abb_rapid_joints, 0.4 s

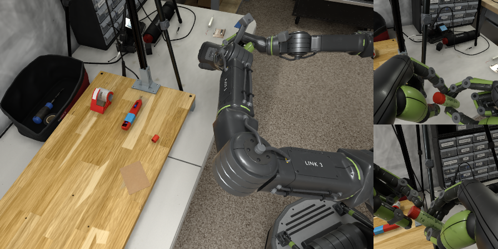R joints 85 -4 -81 69 -144 31 -82, 572 278 1015, 8 82 -57, 93 14 34, 13, tips 15 33 124, 24 61 125, 6 61 125, -10 43 56, -22 42 50. L joints -28 118 32 108 81 -38 98, 555 306 1044, 38 -55 -75, -82 -58 1, 0, tips 2 -35 124, 28 -57 125, 7 -44 69, -10 -41 62, -22 -41 56. Torso joints 315. Camera -65 676 1658, 56 -22 -80, -41 -91 -4
T_ROB_R: MoveAbsJ [84.8,-4.0,-80.8,69.1,-144.3,30.8,-82.1], vmax, fine, tool0;
T_ROB_R: g_MoveTo 13.3;
T_ROB_R: Set_thumb [15.3,32.9,123.9];
T_ROB_R: Set_index [24.0,60.9,124.8];
T_ROB_R: Set_middle [5.9,61.5,125.0];
T_ROB_R: Set_ring [-9.9,43.5,55.6];
T_ROB_R: Set_little [-21.9,42.1,50.5];
T_ROB_L: MoveAbsJ [-27.7,117.8,32.5,108.3,81.1,-38.3,98.3], vmax, fine, tool0;
T_ROB_L: g_MoveTo 0.0;
T_ROB_L: Set_thumb [2.1,-35.4,124.2];
T_ROB_L: Set_index [27.7,-56.7,125.5];
T_ROB_L: Set_middle [6.8,-44.0,69.2];
T_ROB_L: Set_ring [-9.8,-41.1,62.0];
T_ROB_L: Set_little [-21.7,-41.1,55.7];
Set_torso [315.1];

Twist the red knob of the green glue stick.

T_ROB_R: g_MoveTo 0.0;
T_ROB_R: Set_thumb [17.6,51.7,117.5];
T_ROB_R: Set_index [22.4,50.7,120.8];
T_ROB_R: Set_middle [5.7,52.7,121.2];
T_ROB_R: Set_ring [-10.0,43.7,55.4];
T_ROB_R: Set_little [-21.5,42.1,50.5];
T_ROB_L: g_MoveTo 12.0;
T_ROB_L: Set_thumb [16.0,-27.3,124.3];
T_ROB_L: Set_index [15.3,-64.7,125.7];
T_ROB_L: Set_middle [6.8,-44.1,68.5];
T_ROB_L: Set_ring [-9.8,-41.1,62.1];
T_ROB_L: Set_little [-21.1,-41.1,54.9];
